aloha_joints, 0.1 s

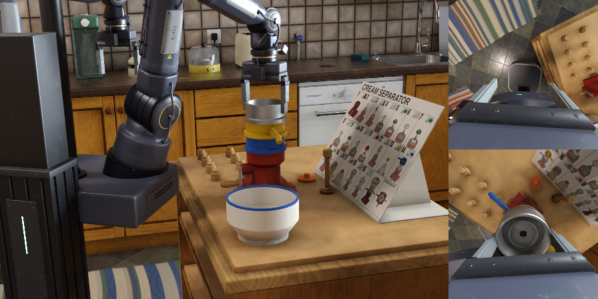R joints 21 -10 -15 113 -21 65 -15, 254 -437 1028, 0 0 -100, -25 -97 0, 102. L joints -36 18 1 95 -17 80 42, 374 50 1107, 0 0 -100, 0 -100 0, 110. Torso joints 511. Base. Camera -1249 -820 1328, 92 31 -26, 31 -95 -4
[-0.623, 0.310, 0.023, 1.660, -0.289, 1.397, 0.729, 1.00, 0.364, -0.174, -0.269, 1.977, -0.361, 1.143, -0.258, 0.93, 0.511, 0.000, 0.000, 0.000]

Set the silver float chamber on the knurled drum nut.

[-0.623, 0.310, 0.023, 1.659, -0.289, 1.397, 0.729, 1.00, 0.367, -0.164, -0.275, 1.984, -0.361, 1.125, -0.261, 1.00, 0.511, 0.000, 0.000, 0.000]
